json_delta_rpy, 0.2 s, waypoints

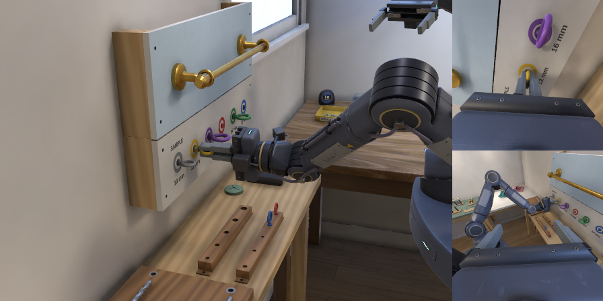R 223 -210 458, 53 77 -35, 82 -58 -2, 110. L 664 26 230, 96 -27 0, -5 -18 -98, 6. Camera 519 1079 638, 9 -93 -36, -100 -9 -3

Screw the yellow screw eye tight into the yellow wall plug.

{"right": {"position": {"x": 0.0, "y": -0.2, "z": 0.0}}, "left": {"position": {"x": 0.0, "y": 0.3, "z": 0.1}, "rotation": {"roll": 27.5, "pitch": -7.4, "yaw": -1.8}, "grip": 0.00}}
